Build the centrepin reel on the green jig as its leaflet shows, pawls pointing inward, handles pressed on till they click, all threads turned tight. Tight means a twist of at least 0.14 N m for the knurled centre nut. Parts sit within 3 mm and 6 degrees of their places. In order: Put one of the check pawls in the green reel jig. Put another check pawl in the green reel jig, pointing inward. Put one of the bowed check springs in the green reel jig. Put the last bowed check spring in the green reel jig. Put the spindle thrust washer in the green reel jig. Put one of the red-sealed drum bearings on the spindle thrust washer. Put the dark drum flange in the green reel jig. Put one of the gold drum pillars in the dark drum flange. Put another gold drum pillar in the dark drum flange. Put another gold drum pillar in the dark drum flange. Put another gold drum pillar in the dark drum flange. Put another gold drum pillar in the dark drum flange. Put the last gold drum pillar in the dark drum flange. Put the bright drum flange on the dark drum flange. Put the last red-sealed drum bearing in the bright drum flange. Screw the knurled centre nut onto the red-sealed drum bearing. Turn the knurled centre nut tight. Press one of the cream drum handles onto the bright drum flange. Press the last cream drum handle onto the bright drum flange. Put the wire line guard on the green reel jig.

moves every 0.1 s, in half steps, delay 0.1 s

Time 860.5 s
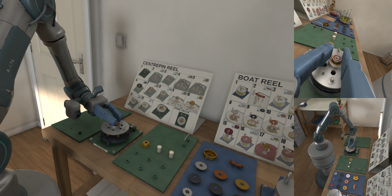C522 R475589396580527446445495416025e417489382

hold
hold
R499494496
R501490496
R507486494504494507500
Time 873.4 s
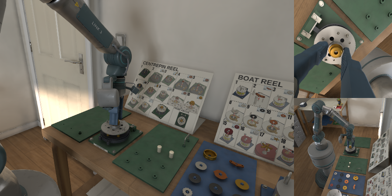C522 R474590396498599485496485401036e426472343

R515498505500382498500
R510496507501408498500
R501498506500456500500
R496498501500490500488
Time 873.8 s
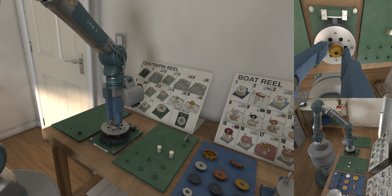C522 R477590397509599489569485429036e424471342

R497498500
hold
hold
hold
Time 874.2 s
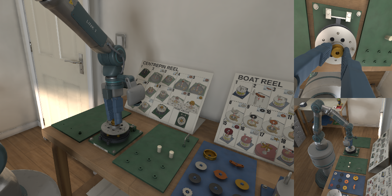C522 R476591398510599489573485433026e424471342

hold
R496498496503526500500
R490498492501574499500
R486498492500608500500
R484498495500616500500
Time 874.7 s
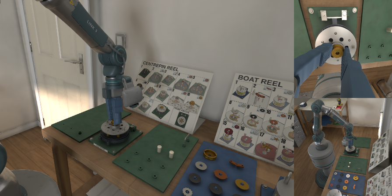C522 R476591397508599489561486422026e424472342

R484498496500618500500
R484498500500618500500
R486498503500618500500
R487498506500618500500
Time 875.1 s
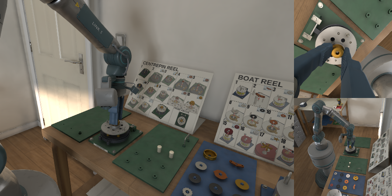C522 R473591397495599486469485406026e427472344

R489498509501618502500
R493498510501616501500
R495498511500616500500
R497498512501618498500
